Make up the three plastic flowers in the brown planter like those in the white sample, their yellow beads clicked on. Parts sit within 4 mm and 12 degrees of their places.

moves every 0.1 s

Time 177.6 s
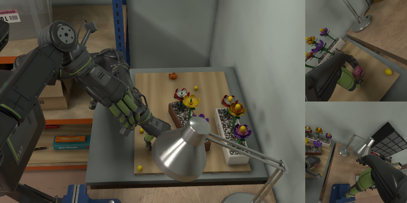C545 R477651392500600500593500462096t515488623i521606624m504606625r487607622l472604602e422621334 L507741434500600500404500529049t515485624i524421625m506421625r490460566l478461559e460706513

hold
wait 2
L499497500
L499494500
L499489499
L499483499
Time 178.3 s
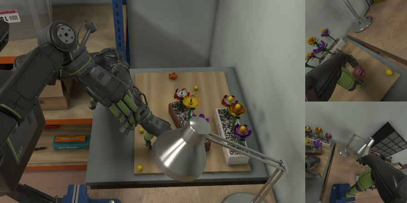C545 R477651392500600500593500462096t515488623i521606624m504606625r487607622l472604602e422621334 L507739434500600500404500529050t515486624i524421625m506421625r490460566l478461560e460705513

L499481499
L499482499
L498487500
hold
hold
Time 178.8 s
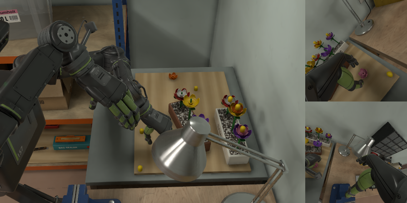C545 R477651392500600500593500462096t515488623i521606624m504606625r487607622l472604602e422621334 L506732434500600500404500529050t515486624i524421625m506421625r490460566l478461560e462702512

hold
hold
L499499499
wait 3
L501504499
L502509498500501500500
L502515497
